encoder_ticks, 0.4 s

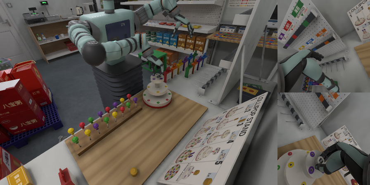R joints 83 36 -79 121 78 -109 127, 416 -9 194, 3 -6 -100, 98 18 2, 17, tips 14 22 104, 18 54 106, 3 50 105. L joints 111 74 -84 130 117 -115 147, 421 202 357, 0 0 -100, -87 -50 0, 81, tips 13 10 103, 18 -89 104, 3 -90 105. Torso joints 295. Base. Camera 838 -525 577, -60 52 -61, 69 72 -7
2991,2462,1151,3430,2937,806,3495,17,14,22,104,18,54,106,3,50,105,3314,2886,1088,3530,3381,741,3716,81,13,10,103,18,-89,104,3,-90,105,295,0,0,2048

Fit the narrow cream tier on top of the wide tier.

2977,2458,1143,3425,2915,813,3493,2,17,49,94,17,34,98,4,44,103,3314,2886,1088,3530,3382,741,3716,81,13,10,103,18,-89,104,3,-90,105,296,0,0,2048
